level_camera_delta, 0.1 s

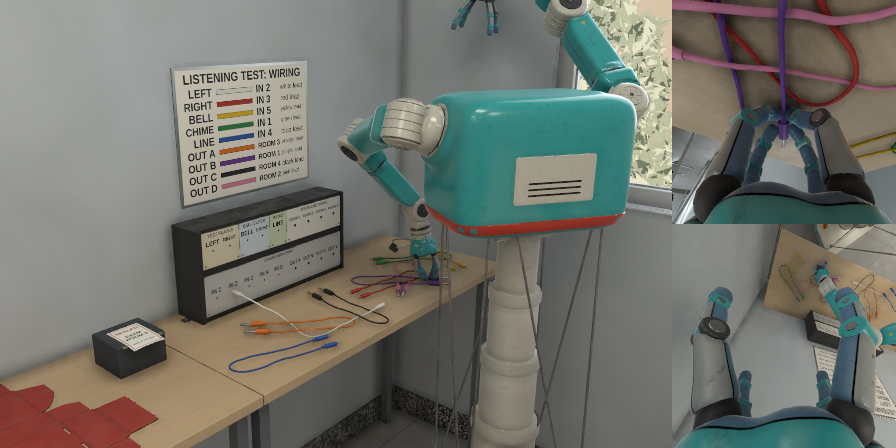R 403 -3 1953, -13 98 12, -91 -7 -40, 126, tips 0 -73 123, 72 0 123, 0 72 123, -72 0 123. L 272 710 1820, 19 98 1, -66 12 74, 15, tips 0 11 123, 12 0 123, 0 -18 123, -16 0 123. Base. Camera 1485, 0 29 96, 100 1 0

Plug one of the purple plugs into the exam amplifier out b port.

R500500500m500500500 L501502500500500500485t500480486i473500478m500530481r530500480 B500500500
